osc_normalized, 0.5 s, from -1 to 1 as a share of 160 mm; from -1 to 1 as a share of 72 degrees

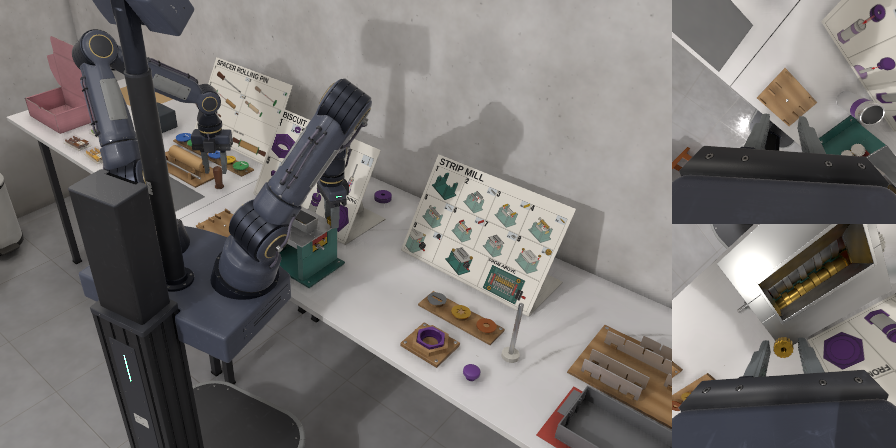R 388 -197 148, 0 0 -100, 65 76 0, 40. L 382 200 197, 0 -1 -100, 47 -88 1, 40. Base. Camera -879 -945 1148, 71 41 -57, 50 -87 0

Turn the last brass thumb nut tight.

[-0.001, -0.002, 0.000, -0.001, 0.002, 0.785, 0.27, 0.000, -0.002, 0.000, 0.000, 0.000, 0.000, 0.27, 0.000, 0.000, 0.000]
